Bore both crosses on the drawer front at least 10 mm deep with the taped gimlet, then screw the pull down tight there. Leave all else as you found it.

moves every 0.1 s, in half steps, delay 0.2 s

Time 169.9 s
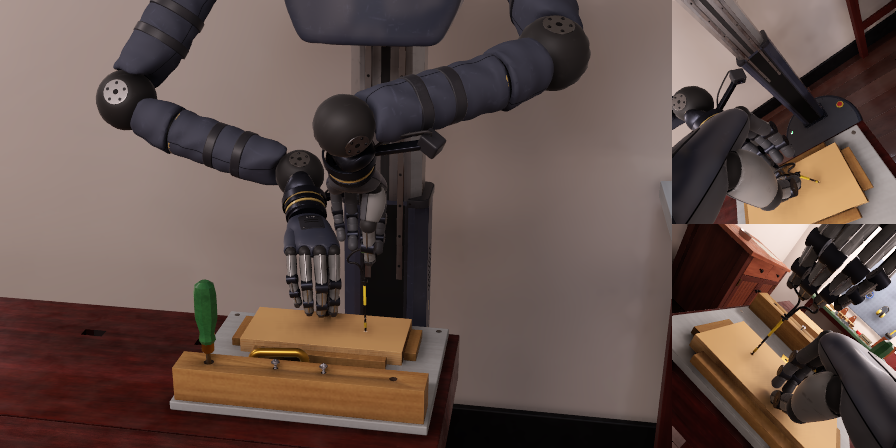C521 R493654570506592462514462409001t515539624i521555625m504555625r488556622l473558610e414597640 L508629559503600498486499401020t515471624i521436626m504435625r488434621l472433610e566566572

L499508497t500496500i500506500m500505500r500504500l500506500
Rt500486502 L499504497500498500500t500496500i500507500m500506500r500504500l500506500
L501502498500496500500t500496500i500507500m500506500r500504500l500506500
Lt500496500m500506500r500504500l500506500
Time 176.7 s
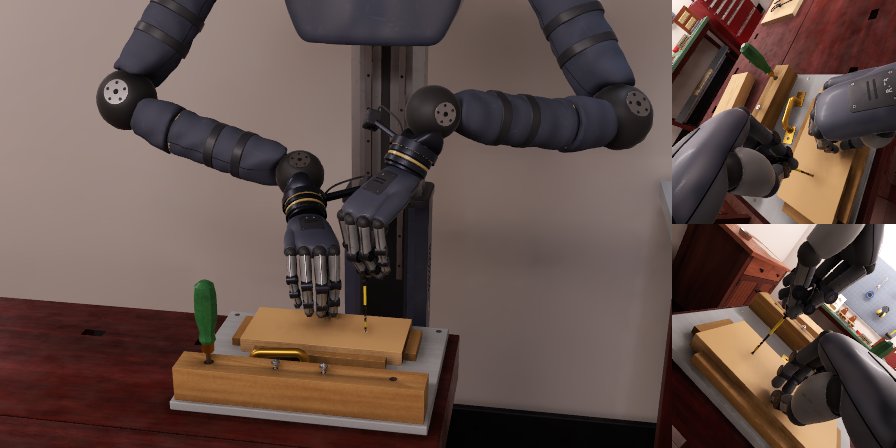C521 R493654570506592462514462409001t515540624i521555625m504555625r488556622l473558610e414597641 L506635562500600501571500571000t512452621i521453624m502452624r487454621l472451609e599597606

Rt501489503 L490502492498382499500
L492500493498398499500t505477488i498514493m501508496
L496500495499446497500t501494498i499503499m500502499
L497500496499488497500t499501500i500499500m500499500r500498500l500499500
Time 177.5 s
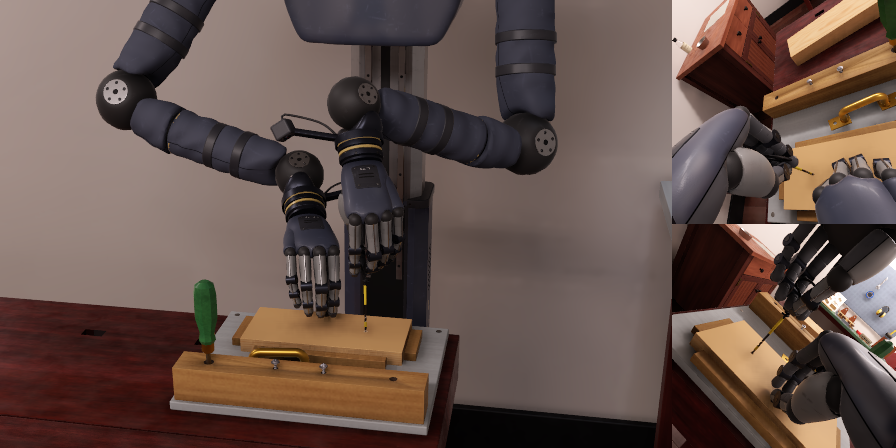C521 R493654570506592462514462409000t515540624i521555625m504555625r488556622l473558610e414597641 L504634561500600500484500599000t512454622i522449625m503449625r488453621l472450609e569611621

L502448501500546500500t503529501i499473499m501480498r500479501l499479501e543482467
Rt500488503 L506458501500556500500t503512501i499494500m502494499r500493500l500493500e551480469
L507478499502582501500t501506501i500498501m502497501r500494500l501494499e578472466
Rt500487503 L508496498503606499500t500496500m501502501e600454459
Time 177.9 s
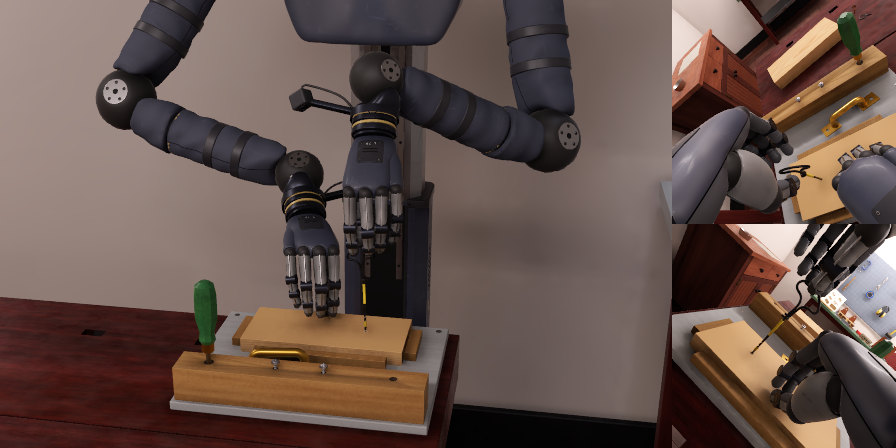C521 R493654570506592462514462409000t516540624i521555625m504555625r488556622l473558610e414597641 L505625562500600499515501599033t514477624i521428625m502430624r488433622l471431610e576608615

L511502497502616501500t500498500i500499500
Rt499486503 L512502495502618501500l501498500
L510502494502614501500
L508502490502612501500e514448441
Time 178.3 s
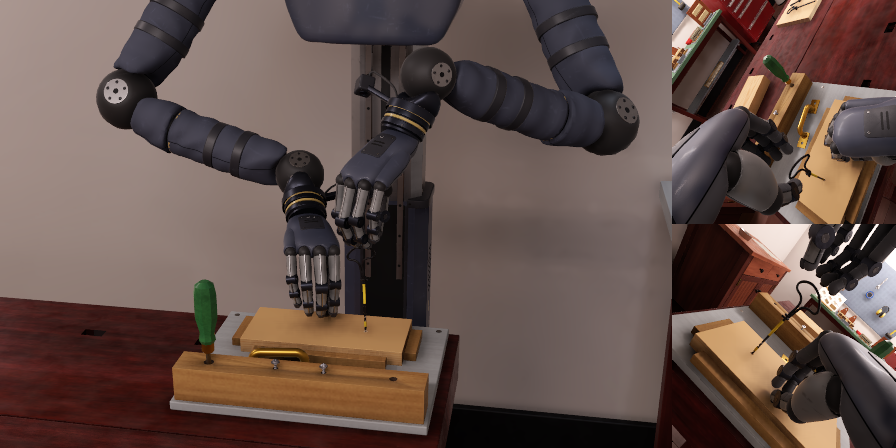C521 R493654570506592462514462409000t515540624i521555625m504555625r488556622l473558610e414597641 L506623562501600500580499560029t515475624i521432626m504431625r488431622l472429609e594599607

Rt500486503 L505502487502612501500e482460442
L502502488504614502500e456466439
L502502488504616502500
Rt500486503 L500502488502618501500
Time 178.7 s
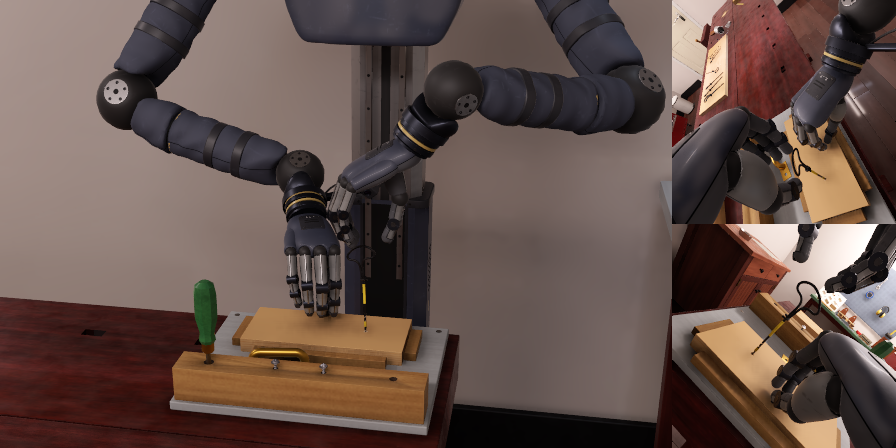C521 R493654570506592462514462409000t515540624i521555625m504555625r488556622l473558610e414597640 L508623560501600499598499480029t515475624i521431625m504431625r488430622l473428609e599587594

Rt500485503 L497502489501618498500
L494502490501618498500
L493502492501620498500e404436447
L493502492501612498500e417414447
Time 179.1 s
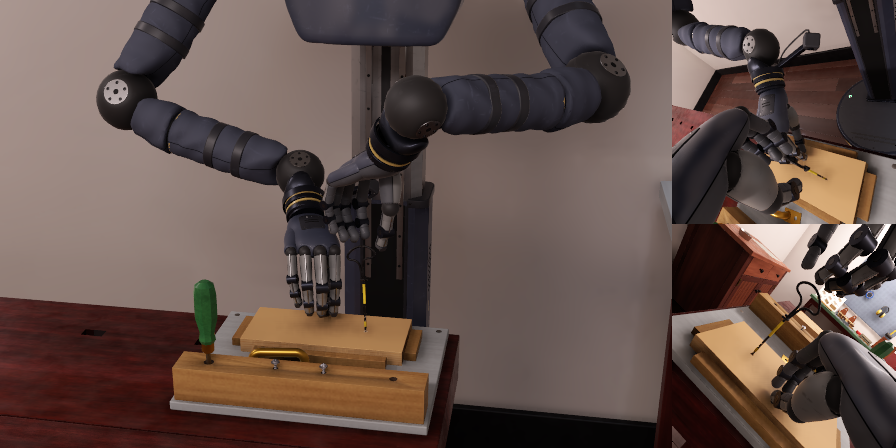C521 R493654570506592462514462409001t515539624i521555625m504555625r488556622l473558610e414597640 L508623559500600499548500412029t515475624i521431625m504431625r488430622l473428609e582580581

L499500490501568498500e450436466
L501500494501524498500
hold
hold
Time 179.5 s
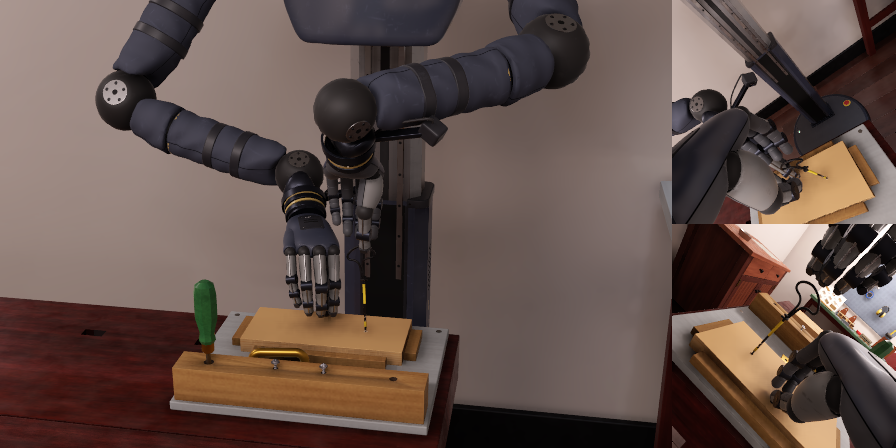C521 R493654570507592462514461409001t515540624i521555625m504555625r488556622l473558610e414597640 L507623558500600500486500401029t515475624i521431625m504431625r488430622l473428609e566566571

Rt500484502
hold
L500510504495512497500e496490495
L501522514489534491500e483470489
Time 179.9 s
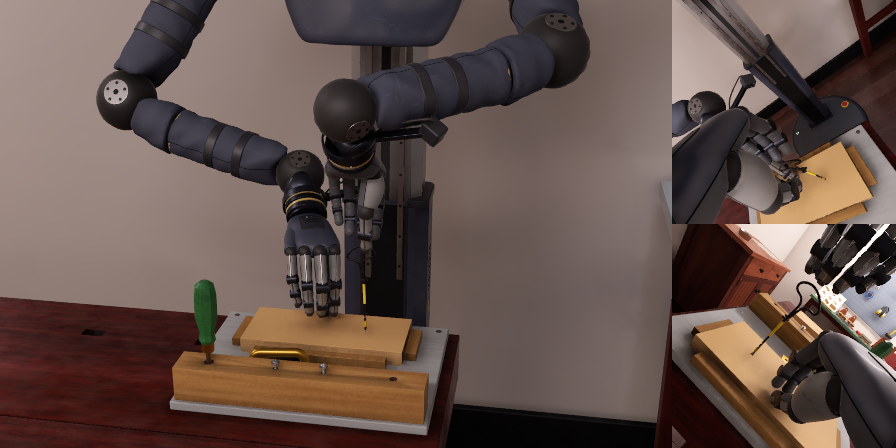C521 R493654570506592462514462409001t515539624i521555625m504555625r488556622l473558610e414597640 L507623558500600500485500401029t515475624i521431625m504431625r488430622l473428609e566566571

L503530515489538491500t500493500i500505500m500505500r500505500l500505500e479470488
L503536506494522494500t500491500e485492498
L504532497t500496500i500505500m500505500r500506500l500505500
Rt499486503 L502522496t500497500i500505500m500505500r500506500l500505500
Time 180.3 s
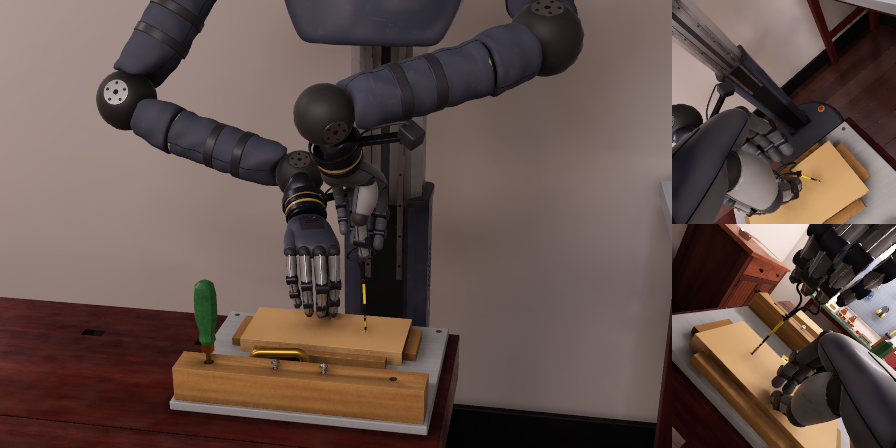C521 R493654570506592462514462409001t515539623i521555625m504555625r488556622l473558610e414597640 L508628560504600493466495406023t515472624i521434625m504433625r488433622l473431609e563561570

L502514496t500498500i500505500m500505500r500506500l500505500
L501506498502498501500i500505500m500505500r500506500l500505500
L498502499500496500500t500497500i500506500m500505500r500506500l500505500
L499500497500496500500t500497500i500506500m500505500r500506500l500505500
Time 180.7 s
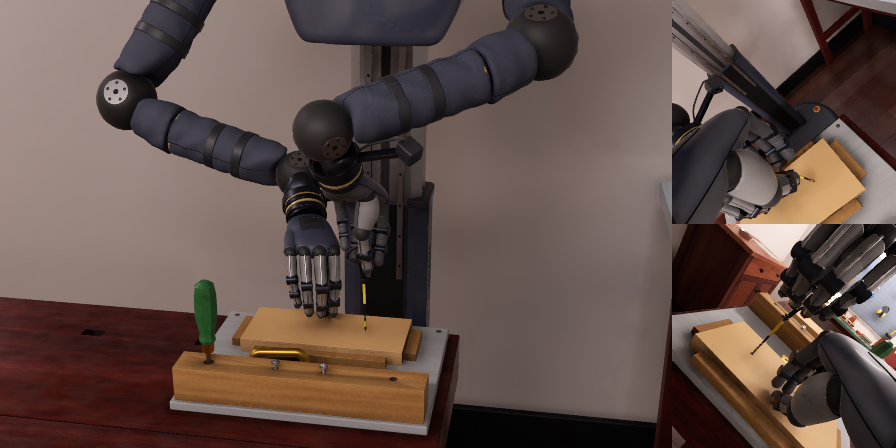C521 R493654570506592462514462409001t515539623i521555625m504555625r488556622l473558610e414597640 L508632560505600493465495407012t515467624i521440626m504440625r488440622l472437609e562563570

L501500498500496500500t500497500i500506500m500505500r500506500l500505500
L501500498500496500500t500496500i500506500m500505500r500500499l500506500
Rt500487504 L499502497500496500500t500496500m500505500
L499504497500496500500t500496500
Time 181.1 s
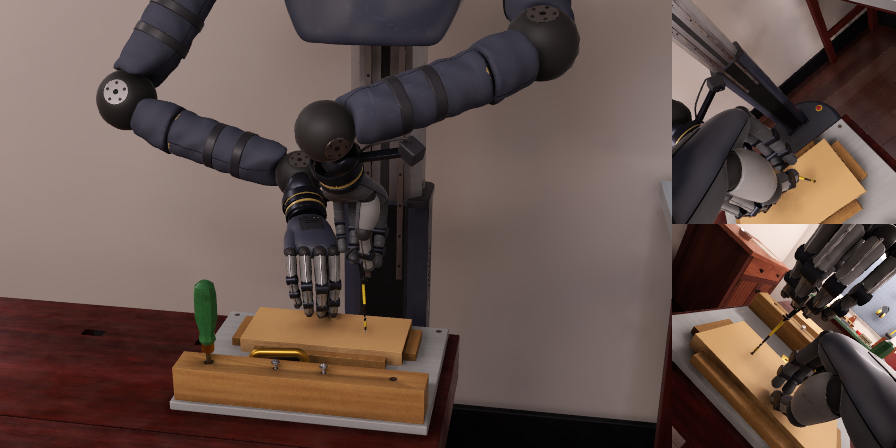C521 R493654570506592462514462409001t515539623i521555625m504555625r488556622l473558610e414597640 L508632560505600493468495406003t515464624i521447626m504446625r487447622l472443609e562563570

L501506498501474503500t500496500m500500499
L505506498502436508500t501492497i500506498m500503498l500504500
L508506498506410510500t502483493i499511495m501506497r500501500e581520510
L508504498509402509500t503476488i498515493m501508496r500502499
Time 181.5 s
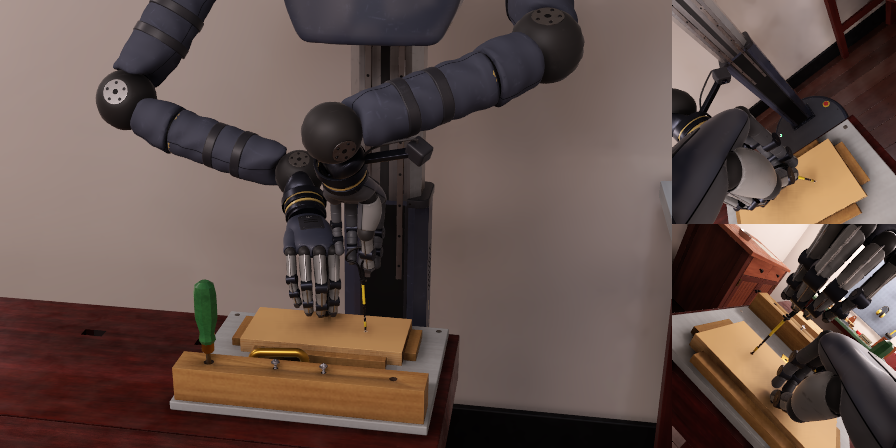C521 R493654570506592462514461409000t515540624i521555625m504555625r488556622l473558610e414597640 L508632560504600494482495402000t515461625i521449626m504447626r487444621l472447609e564564571

Rt499485502 L503502499507398508500t503478490m501506497
L498502504503398504500m500505498r500502499
L493500505501400503500i495510495e590508531
Rt500485503 L491500504499400502500t503485493i495506497m500506497l501497500
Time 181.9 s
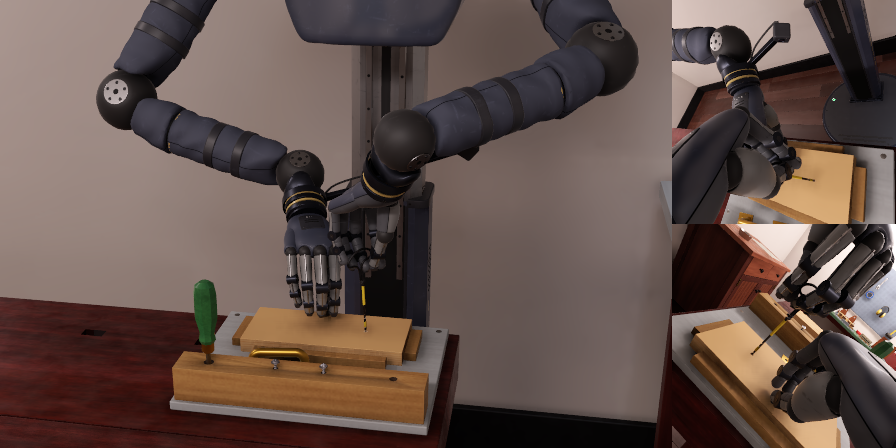C521 R493654570506592462514462409001t515539624i521555625m504555625r488556622l473558610e414597641 L509633561501600500553499415000t515453621i525455624m504450624r487446620l472450609e582569574

L491500504500402500500i495508496l501501500
L491500504499408502500i495509496l500501500
L489500503499410502500i497511495e540534543
L486502501501410503500m501507497e520576563
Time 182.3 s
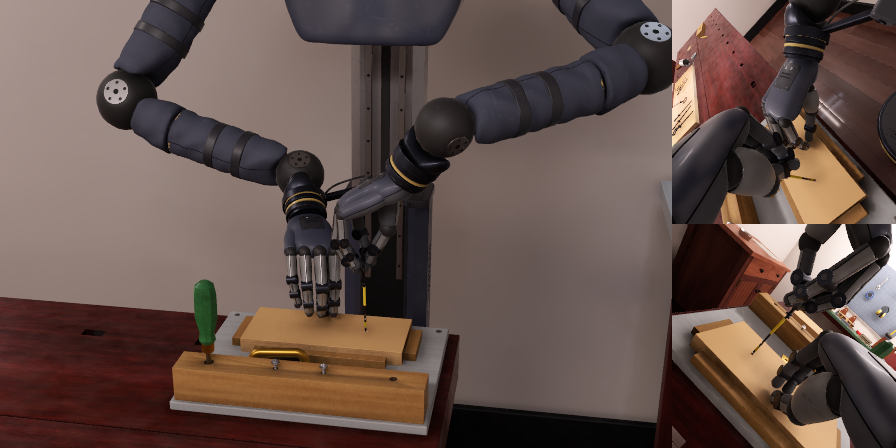C521 R493654570506592462514462409001t515539624i521555625m504555625r488556622l473558610e414597640 L507633562501600500596499473000t514451621i523454624m503449625r487446620l473450610e599570581

L489502496502416501500m501507497e498594574
L496500495500450500500t507497498i503502499m501500498r500494501l499494501e491562550
L500500496498488499500t506516503i503486502m501487500r500486502l498482501
L502496496498508499500t505529504i501474502m500482501r500483501l500476500
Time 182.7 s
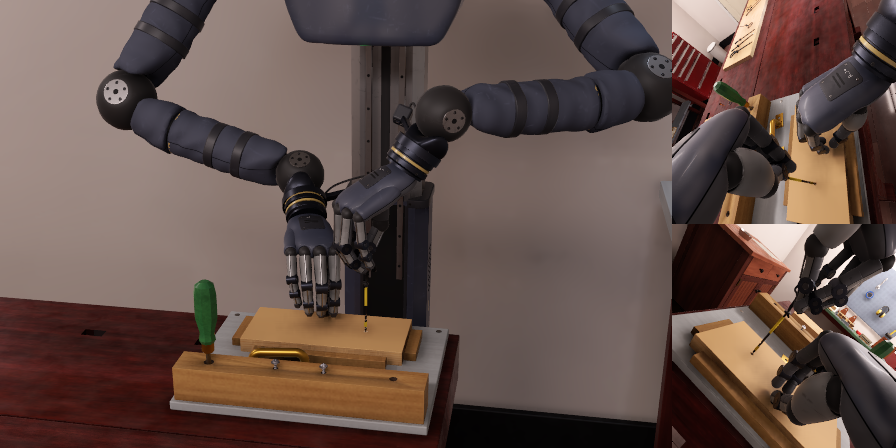C521 R493654570506592462514462409001t515539624i521555625m504555625r488556622l473558610e414597640 L505633562499600500595500533000t510452621i518454624m503448626r487447620l472451610e604583593

L501490498501516498500t504529504i501476502m500481501
L503478499501528498500i501482500m501488500r500490500
L504466497500538500500l501494499
L505458498502542501500r500496500
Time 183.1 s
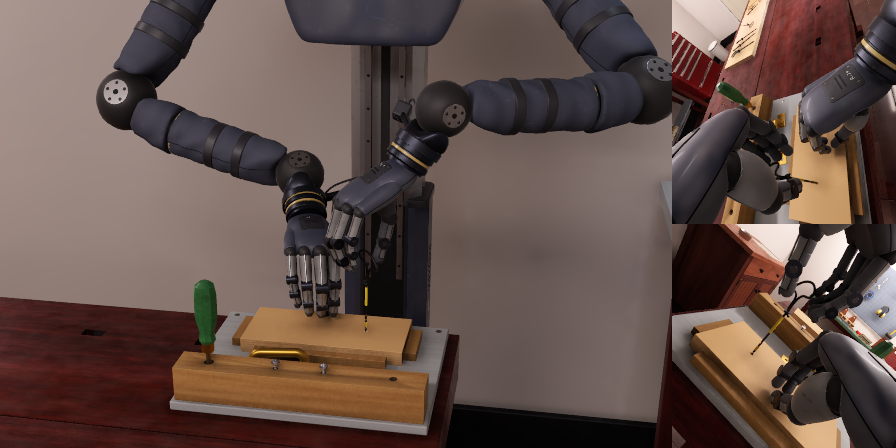C521 R493654570506592462514462409001t515539624i521555625m504555625r488556622l473558610e414597640 L505631562500600500597500526033t515478624i521431626m503429626r487430621l471427610e604584594

L505458498503548499500t500495500i500505500m500505499r500505500l501503499
L506474497501570498500t501489499i499504499m500503499e482464463
L509492496500590500500t500496500i500503500m500504500r500503500l500504500
L509500491502602501500t500495500i500503500m500501500r500501500l500502500
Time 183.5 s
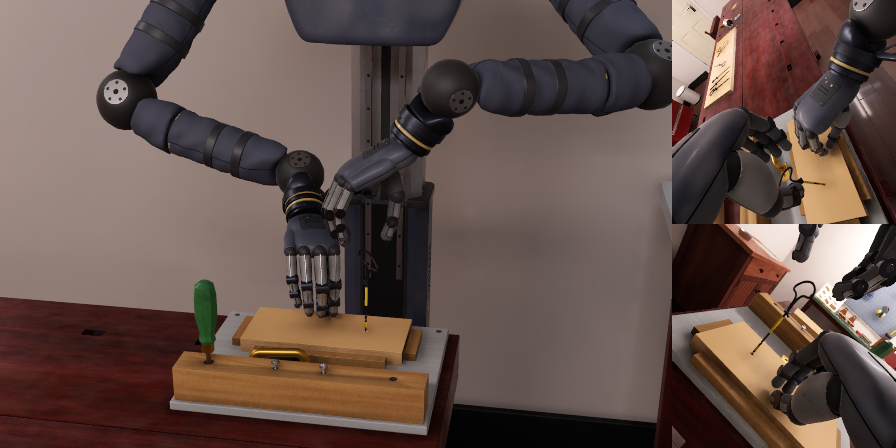C521 R493654570506592462514462409001t515539624i521555625m504555625r488556622l473558610e414597640 L507622562500600500600500491036t515479624i521428625m504428625r487428622l472426609e604577588

L508502490502608501500t501489497i500508499m500504499
L506500489500610500500t500499500i500501500m500501500
L504502489500612500500t499504501e408466456
L503502486501612498500e403460460
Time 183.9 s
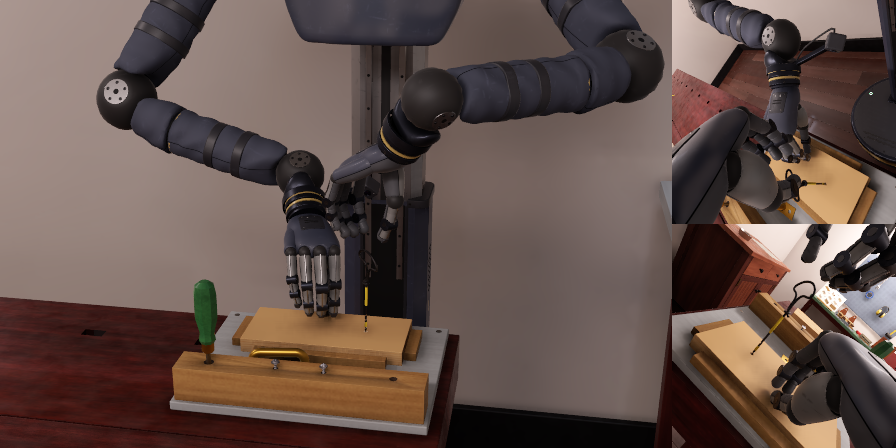C521 R493654570506592462514462409001t515539624i521555625m504555625r488556622l473558610e414597640 L509622561499600500566500425020t516468623i521435625m504431625r487430622l472429609e592572579

L502500485499606497500
L500500491499570497500
Lt500501500
L502504496500504500500
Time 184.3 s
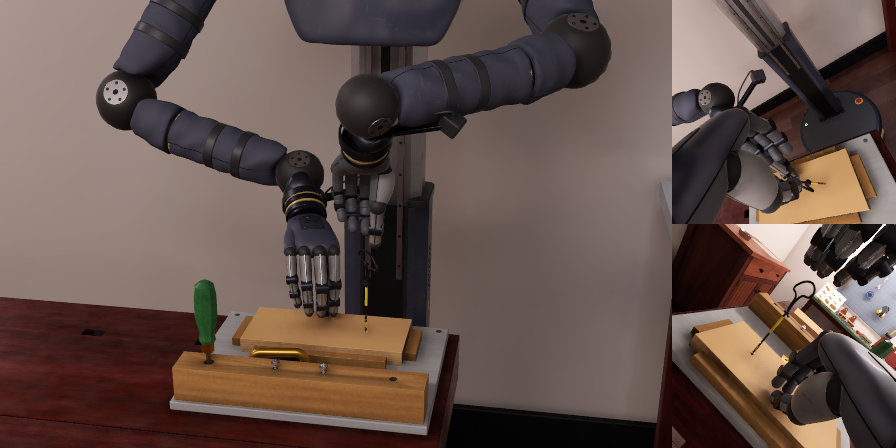C521 R493654570506592462514462409001t515539624i521555625m504555625r488556622l473558610e414597640 L509621559499600500494500400029t515475624i521431625m504431625r487430622l472429609e573566572

hold
L501502498
hold
L497502496500504500500t500498500i500501500m500502500r500502500l500501500
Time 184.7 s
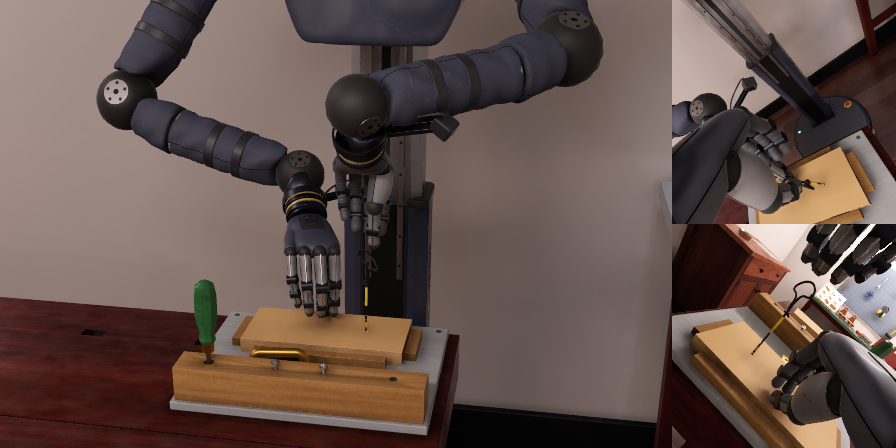C521 R493654570506592462514462409001t515539624i521555625m504555625r488556622l473558610e414597640 L509622559500600500489500401029t515475624i521431625m504431625r487430622l472429609e570565571

L490516490500530500500t501496499m500501500e463474489
L483530481500556500500t500498500i500502500m500502500r500503500l500503500e431458485
L487532482500546500500t500498500i500501500m500501500r500503500l500503500e442476493
Rt500486503 L494530490t500495499i500502499m500502499r500505500l500505500
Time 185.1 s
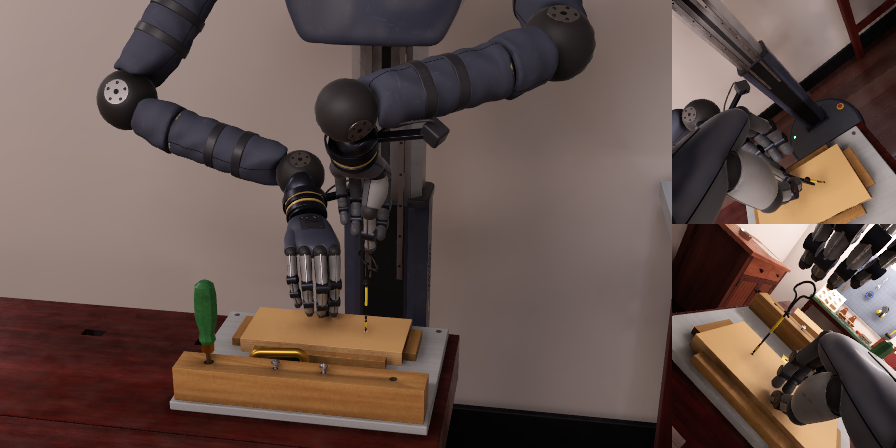C521 R494654570506592462514462409001t514539624i521555625m504555625r488556622l473558610e414597640 L508624558500600500474500403026t515473624i521432625m504432625r487432622l472430609e567563570

L501520498t500496500i500504500m500505500r500505500l500505500
L503508499500500500500r500505500l500505500
Lt500498501r500505500l500505500
Lt500497500i500504500m500505500r500505500l500504500
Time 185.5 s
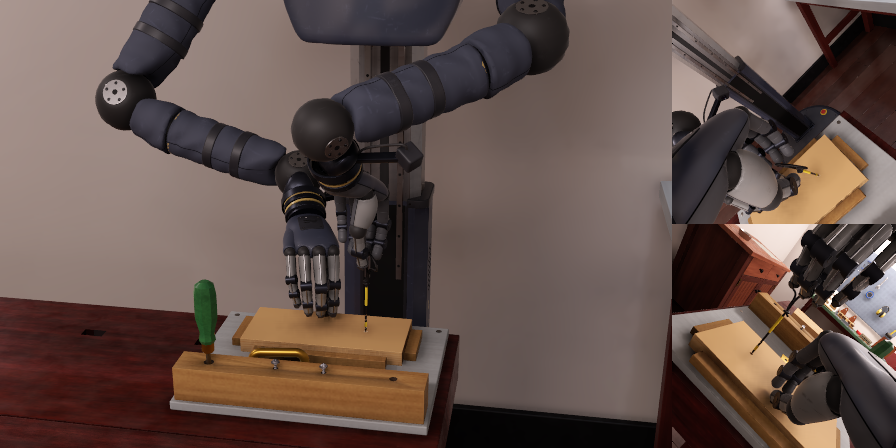C521 R493654570506592462514462409001t515539624i521555625m504555625r488556622l473558610e414597640 L507629556500600500460500408019t515469624i521435625m504436625r487437622l472435609e559561570

Lt500496500i500504500m500505500r500505500l500505500
Lt500496500i500504500m500505500r500505500l500505500
Lt500496500i500504500m500505500r500506500l500505500
Lt500496500i500504500m499500500l501505500
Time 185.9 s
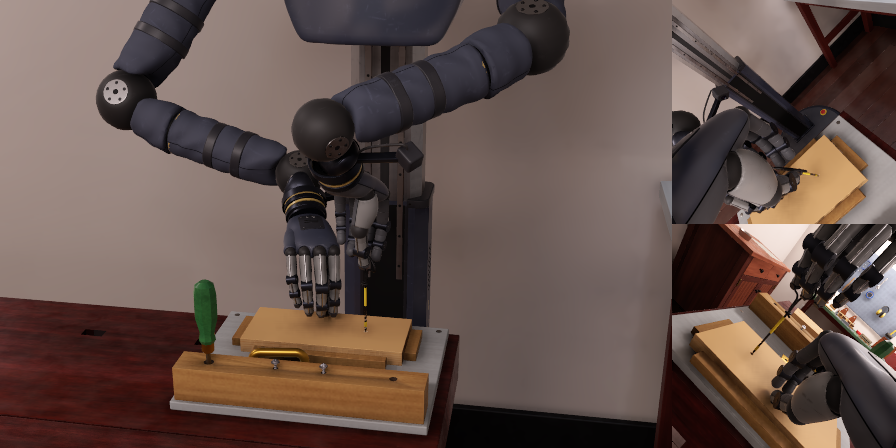C521 R493654570506592462514462409001t515539624i521555625m504555625r488556622l473558610e414597640 L507629556500600500460500408011t515466624i521440625m504441625r487443622l472441609e559561570

Lt500501500i500504500m500499500
Li500505500
Lt500502500i500505500l500501500
Lt500499500m500501500
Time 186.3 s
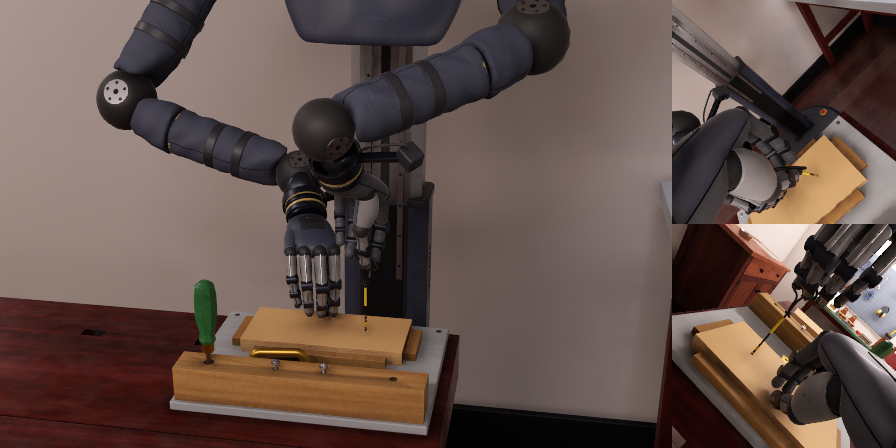C521 R493654570506592462514462409001t515539624i521555625m504555625r488556622l473558610e414597640 L507629556500600500460500408006t515464624i521444625m504442625r487449622l473447609e559561570

Lt500493498i500501499m500502499
Lt500497500i500501500m500503500
Lt500495500i500501500m500505500
Lt500501500i500499500m499500500r500502500l500501500
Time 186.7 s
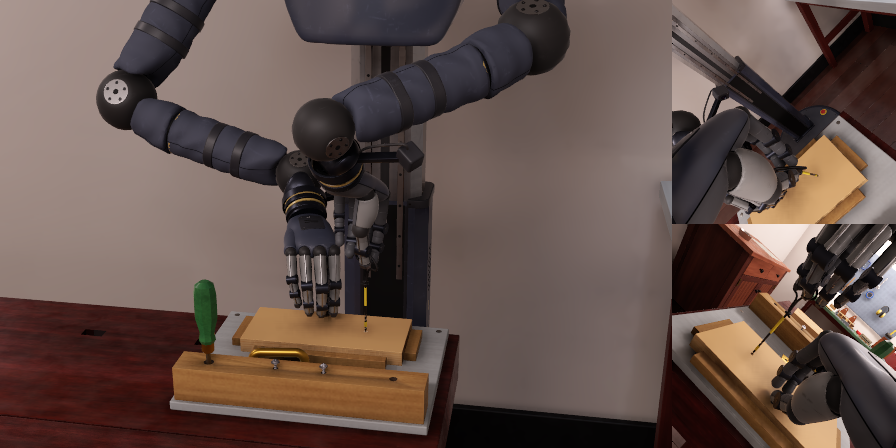C521 R493654570506592462514462409001t515539624i521555625m504555625r488556622l473558610e414597640 L507629556500600500460500408002t515462624i521449625m504443625r487449622l472447609e559561570

Lt501495498i500502499m500500499
Lt501491496i499504498m500501498
Lt501486495i499508497m501504498r500499500l500499500
Lr500502500l500502500
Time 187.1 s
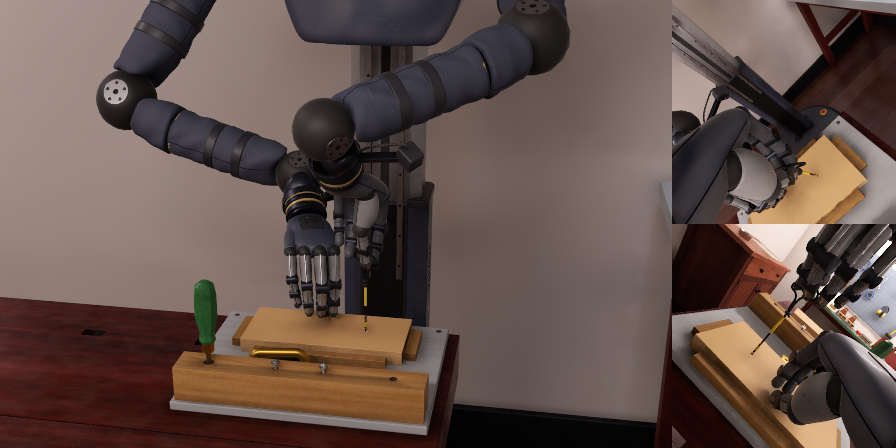C521 R493654570506592462514462409001t515539624i521555625m504555625r488556622l473558610e414597640 L507629556500600500460500408000t515460623i521449625m504444625r487450622l472448609e559561570

Lt501491497m500504499
hold
hold
Rt500486503
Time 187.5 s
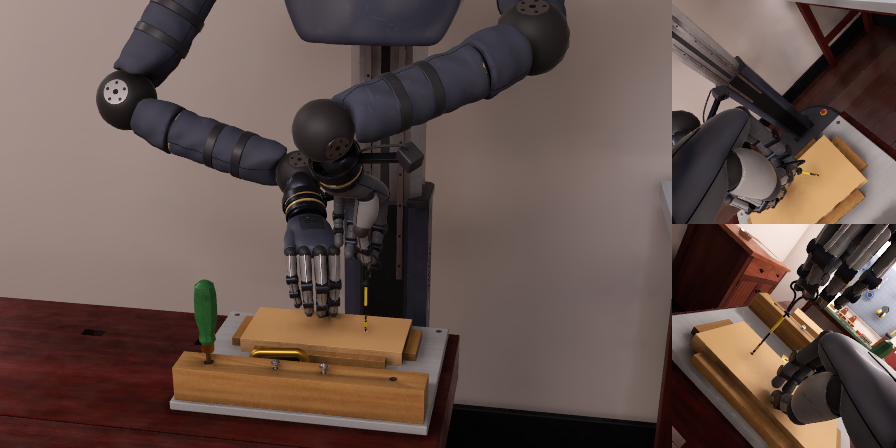C521 R493654570506592462514462409001t515539624i521555625m504555625r488556622l473558610e414597640 L507629556500600500460500408000t515457623i521450625m504446624r487452622l472450609e559561570

Lt502491497
L499498497
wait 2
L501498503498454499500
L501498507498408499500e573516504
L502500508500388500500
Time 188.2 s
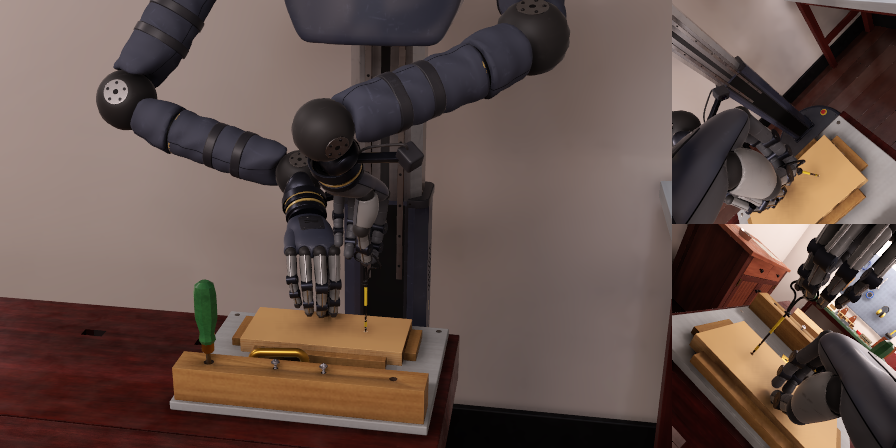C521 R493654570506592462514462409001t515539624i521555625m504555625r488556622l473558610e414597640 L507629556500600500460500408000t515458623i521450625m504447624r487452622l472450609e559561570

L502500508501386503500
L500500509501384503500e613518523
L498500508500386500500e610508529
L497500505502388501500t501491497m500501500e601506533
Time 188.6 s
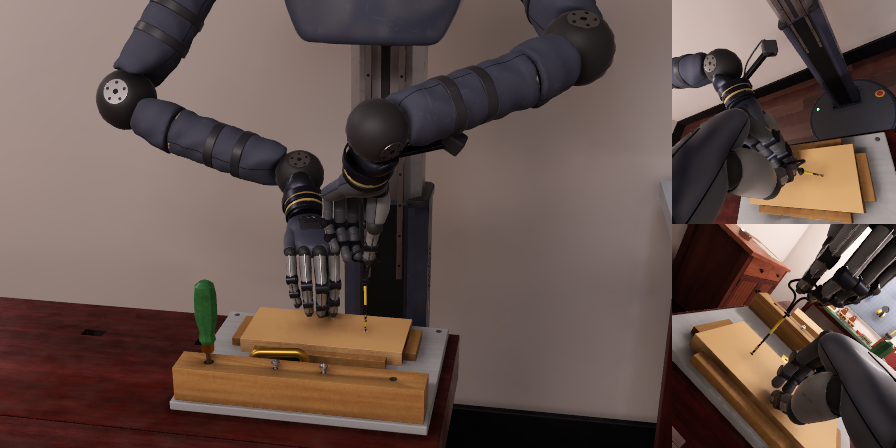C521 R493654570506592462514462409001t515539624i521555625m504555625r488556622l473558610e414597641 L507629558500600499533499406000t515457623i521450625m504447624r487452622l472450609e577566572

L497500501501390503500
L499500502501398503500
L498500504501406503500e551524540
L495500502500408500500e532566559
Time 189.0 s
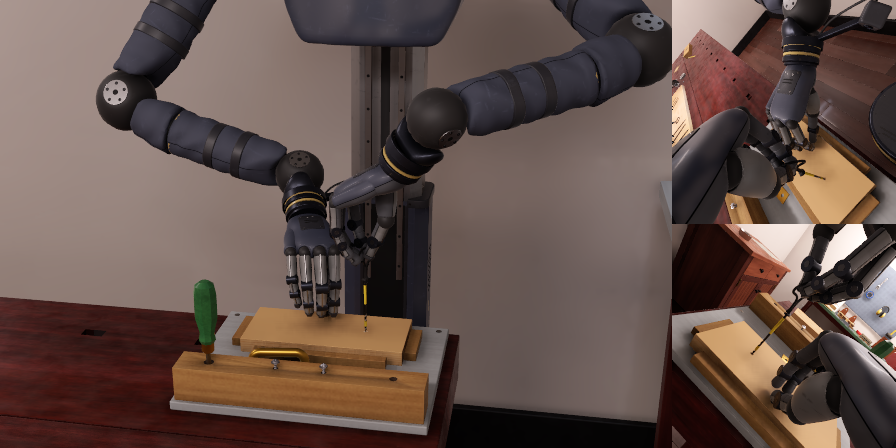C521 R493654570506592462514462409001t515539624i521555625m504555625r488556622l473558610e414597640 L506629559501600500592499461000t515457623i521450625m504447624r487452622l472450609e598567578

L494500499500404500500e508602577
L496500498500400500500e484610583
Rt500485503 L499502497498394499500
L498502495498388499500
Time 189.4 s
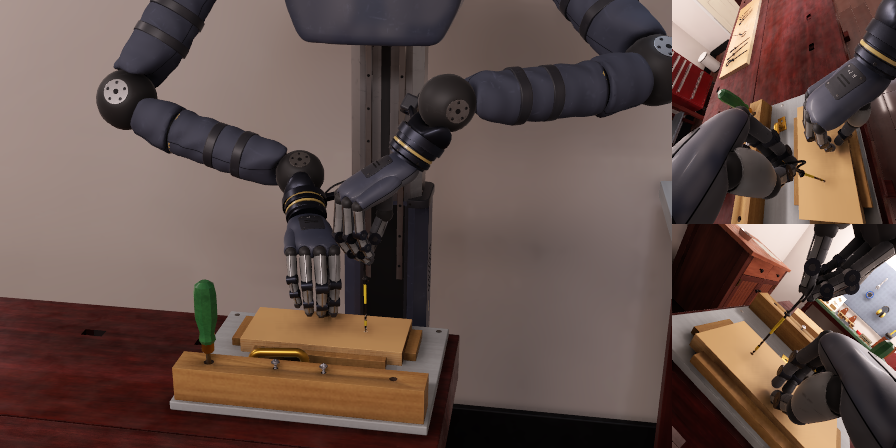C521 R493654570506592462514462409001t515539624i521555625m504555625r488556622l473558610e414597640 L506628560500600500596500529000t515457623i521450625m504447624r487452622l472450609e604579590

L497500494498386499500
L496500495500384500500
L497500496500384500500
L499500497499396497500
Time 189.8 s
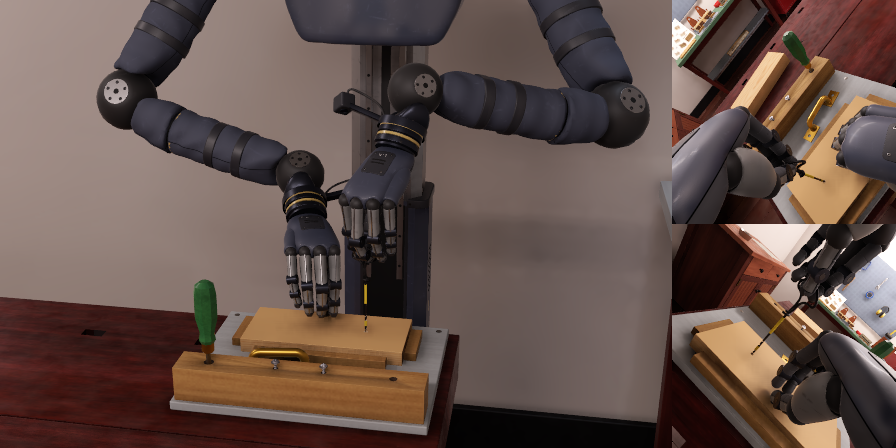C521 R493654570506592462514462409001t515539624i521555625m504555625r488556622l473558610e414597640 L506628559500600500545500589000t515457623i521450625m504447624r487452622l472450609e593596602

L498496499499438497500
L498494499499478497500
hold
Li500507498m500502499
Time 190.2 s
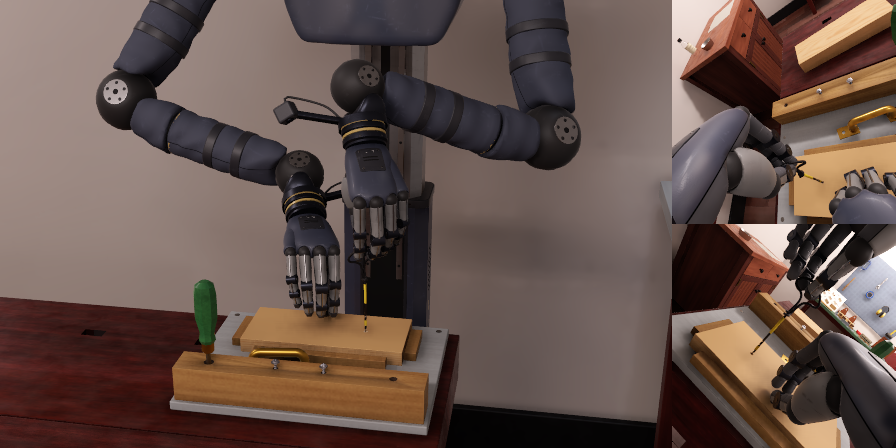C521 R493654570506592462514462409001t515539624i521555625m504555625r488556622l473558610e414597640 L505628559499600500478500598000t515457623i521450625m504447624r487452622l472450609e573605608

Lt501497499i500504499m500501500
Lt502496499
Lr500501500l500501500
Lt501498499i499502499
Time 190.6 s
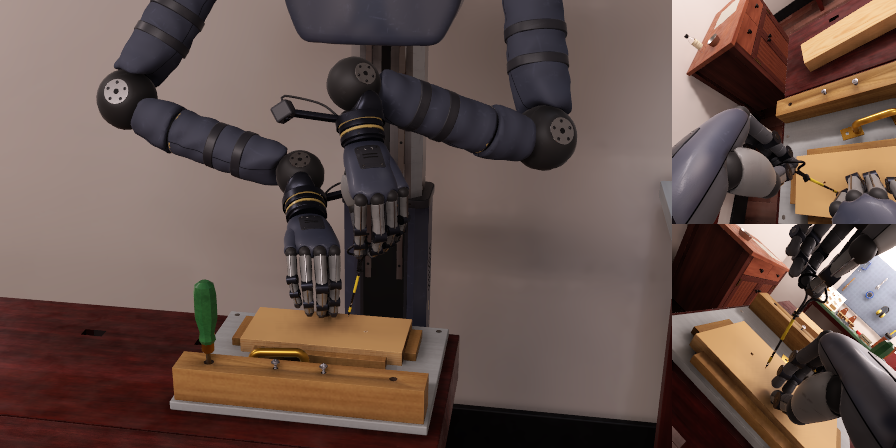C521 R493654570506592462514462409001t515539624i521555625m504555625r488556622l473558610e414597640 L505627559500600499477501597000t514456623i521451625m504447624r487452622l472450609e572605607

Li499503499
L500502500
Le503498495
hold
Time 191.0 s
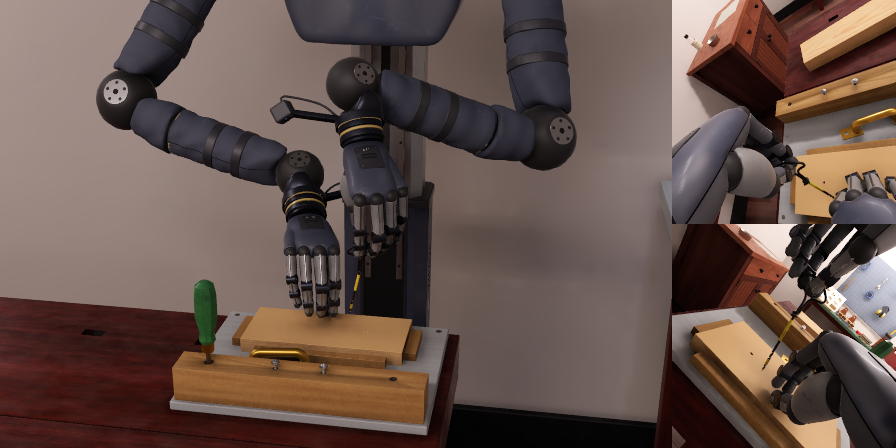C521 R493654570506592462514462409001t515539624i521555625m504555625r488556622l473558610e414597640 L505627559500600499477501597000t514457623i521450625m504447625r487453622l472451609e572605607

Rt499485503
hold
R495504502 L496488498
R492488502 L491470500498500499500
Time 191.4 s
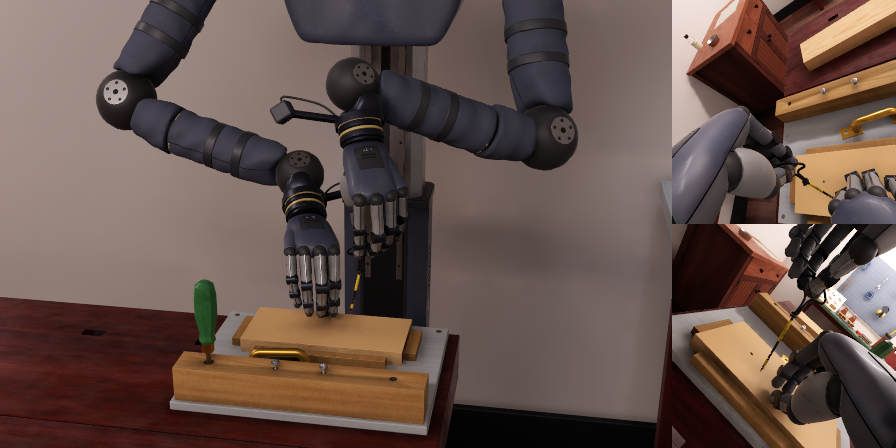C521 R493654570506592462514462409001t515539624i521555625m504555625r488556622l473558610e414597640 L505627559500600499477501597000t513457623i521450625m504447625r487453622l472451609e573604607

R475482504 L465468506489500494500
R449486510e457474513 L431486517477500487500
R428492515t501507499e445466522 L409500525472500485500
R420498517t501512498e444464531 L406504526470500484500
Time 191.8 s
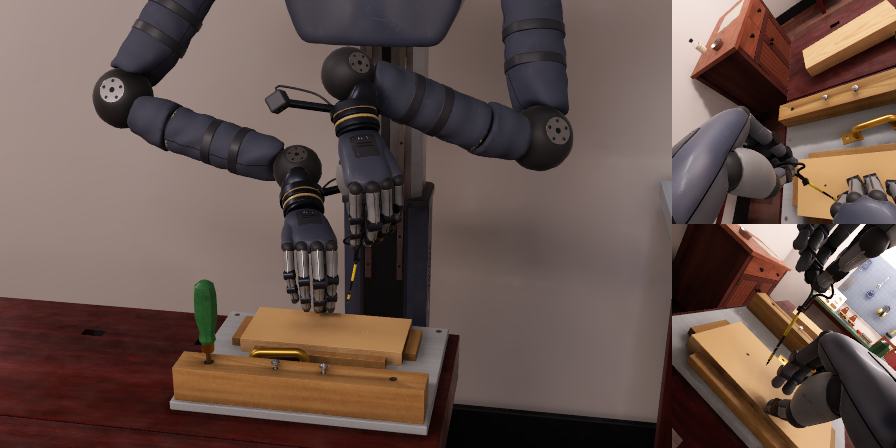C521 R491652570506593463514463408013t514527627i521555625m504555625r488556622l473558610e412596641 L503623559502600496477504597000t513457623i521450625m504447625r487453622l472451609e569604605

R431502514t501512498 L420504520475500486500e425482495
R446506511 L442502514481500489500e442476484
R468512508t500503499 L468502508488500493500e465482485
R487518502 L489502503t502495499i500505499e488492493
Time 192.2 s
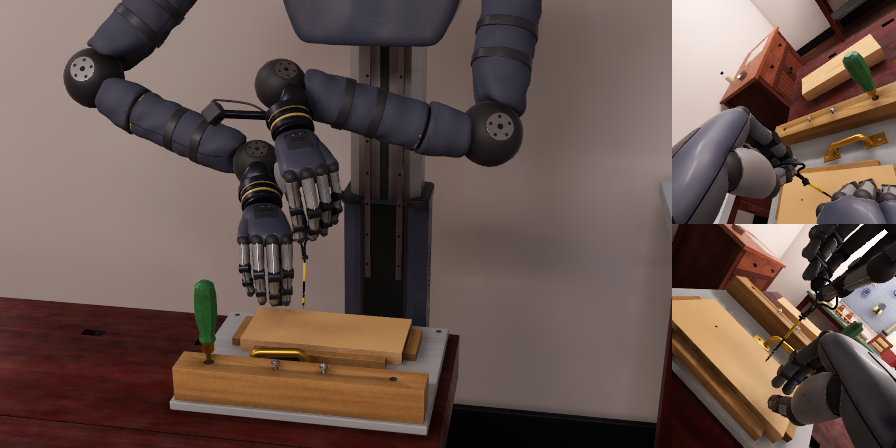C521 R475651574506593463514462408005t515535625i521555625m504555625r488556622l473558610e400589647 L484623563513596476478526594000t513457623i521450625m504447625r487453622l472451609e551601604

R496520500 Lt502496500i500504499
R498518499 Lt502497500
R499514502 Lt502496499m500501500
R500512500t499496501 Li499504499m500502500
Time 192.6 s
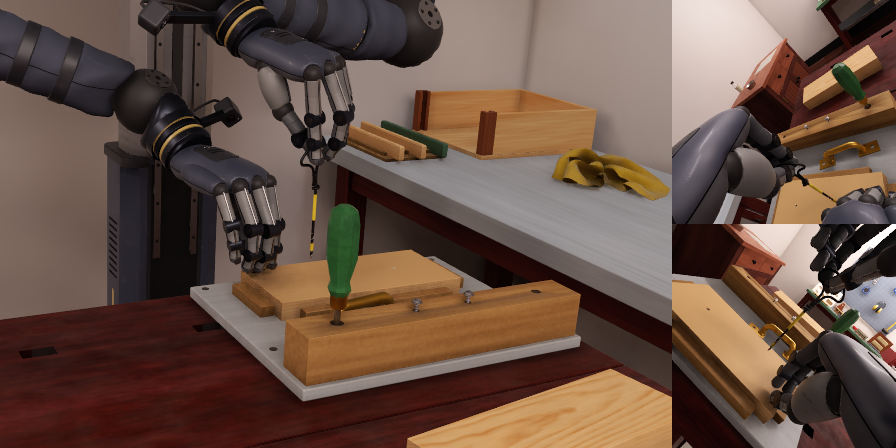C517 R484591501529593476571462440000t515540624i521555625m504555625r488556622l473558610e379524510 L497560499531594489424532556000t513457623i521450625m504447625r487453622l472451609e522536572

Rt499494502 Lt502495499
Rt500492502
Rt500491503 Li500505498
Rt500490503 L501506497498500501500
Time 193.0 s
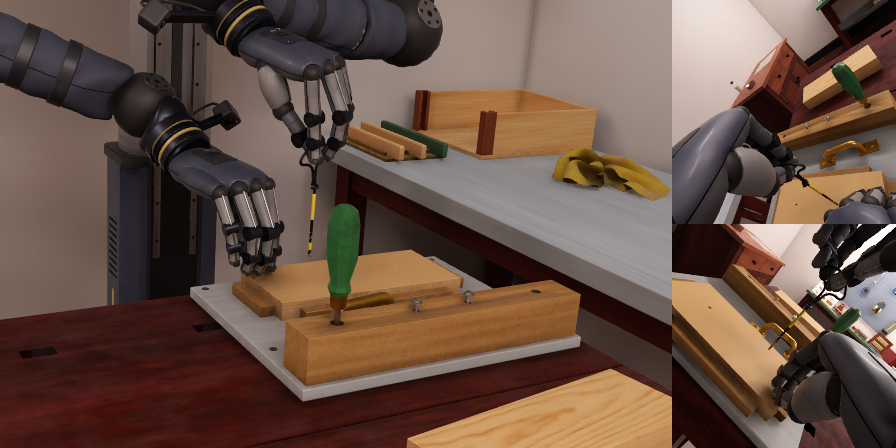C517 R483592502529592476571462441000t515543623i521556625m504555625r488556622l473558610e379525510 L497560500531594489423532556000t513457624i521450625m504448625r487453622l472451609e522536572

Rt500490503 L501516497e507500502
Rt500489503 L502522499496500499500t502495498e513498500
Rt500488503 L503522497496502499500e513496500
Rt500487503 L503516497e508498499
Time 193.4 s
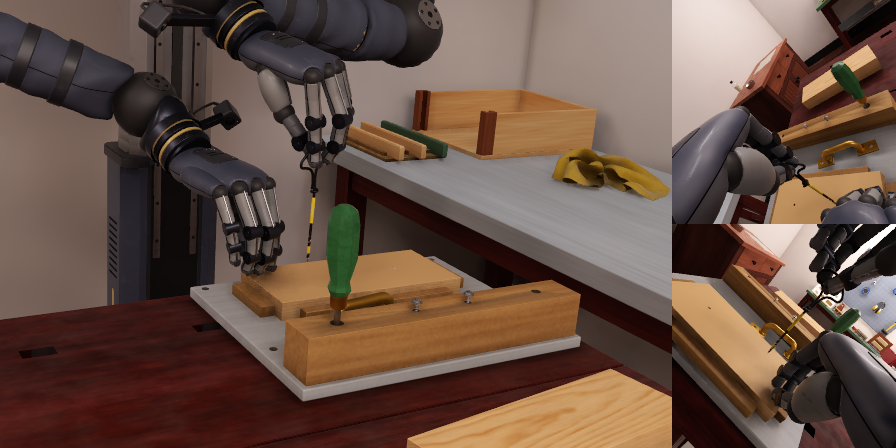C517 R484592502529592476571462441000t515543623i521556625m504555625r488556622l473558610e379525510 L497562500531594488423532556000t513457624i522450625m504448625r487453622l472451609e523536572

Rt500487503 Lt502494498i499506498m500502499e504498499
Rt500486503 Lt503492498
Rt500486504 Lt503491497i499507497
Rt499485504 Lm501503499
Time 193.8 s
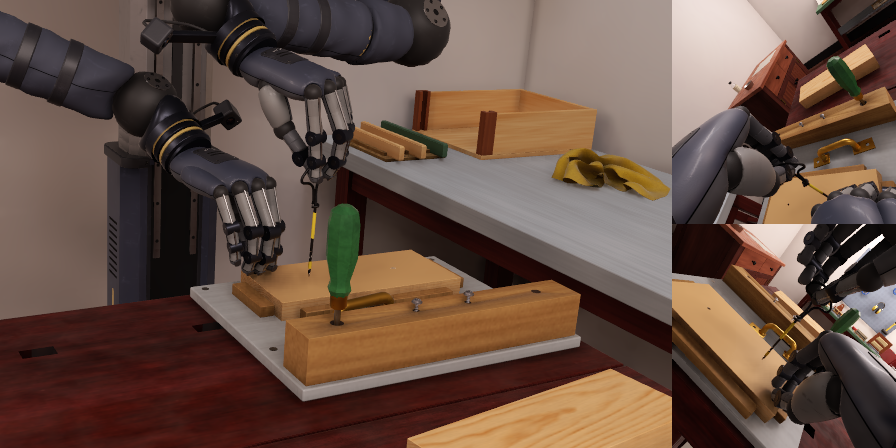C517 R484592501529592476571462441000t515542623i521555625m504555625r488556622l473558610e379525510 L497565499531594486424533556000t513457624i522450625m504448625r487453622l472451609e524536572

L500502500
Rt499484503 Le504496494
L500502500
Rt500483503
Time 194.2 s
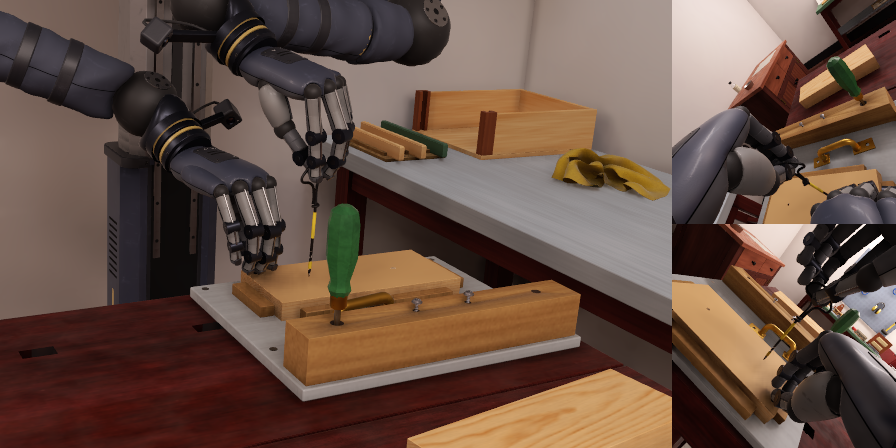C517 R484591501530592475571462441000t515541624i521555625m504555625r488556622l473558610e380525510 L497565499531594486424533556000t514456624i522451625m504448626r487453622l472451609e524535572

hold
hold
Rt500483503 L503500501e507494495
Rt500482503 L506500504e513492495
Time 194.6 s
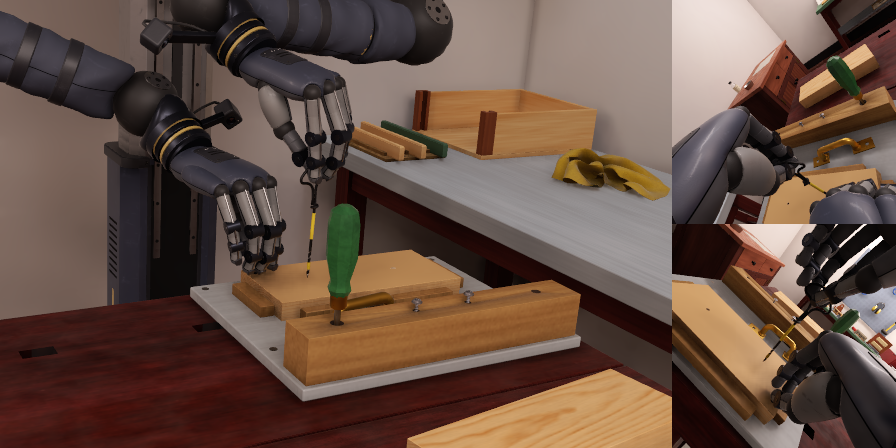C517 R484591501530592475571461441000t515540624i521555625m504555625r488556622l473558610e380525510 L497565500531594486424533556000t514456624i522451625m504448626r487453622l472451609e525535572

Le509494497
hold
Rt499482503
hold
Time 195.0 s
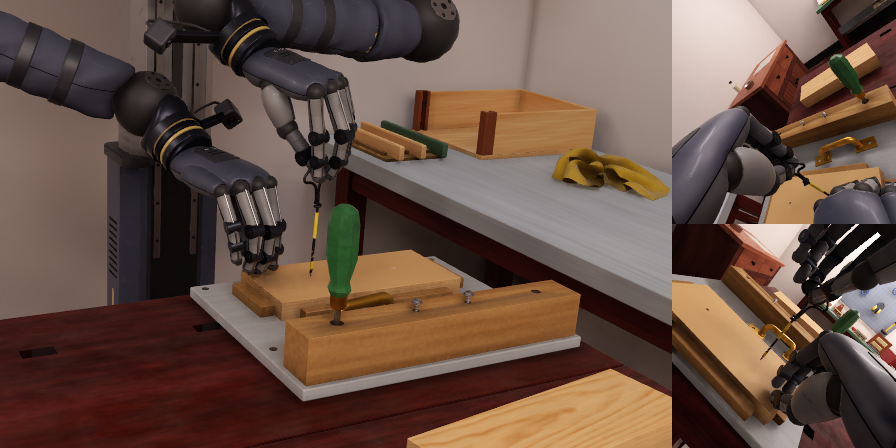C517 R484591501530592475571461441001t515539624i521555625m504555625r488556622l473558610e380525510 L498565500531594486424533556000t514456624i522451625m504448626r487453622l472451609e527534571

Rt499482504
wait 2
L500500500
hold
L499500498
hold
Rt499481503
hold
L501504497
